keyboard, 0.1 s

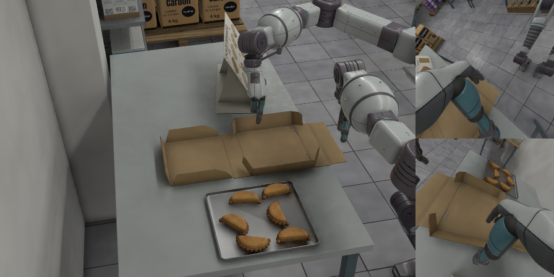R 142 1088 1641, 3 97 23, -8 24 -97, 66, tips 21 -1 154, 21 117 154, 9 54 93. L 420 1065 1437, -15 94 -31, -25 -33 -91, 119, tips 21 23 147, 29 -130 153, 6 -130 154. Base. Camera 1195, -3 60 80, 100 5 0

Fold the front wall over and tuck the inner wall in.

R> f1 L> d8 k2 e3 j1 x3 thumb 0 -3 2 index 0 3 0 middle 0 4 0
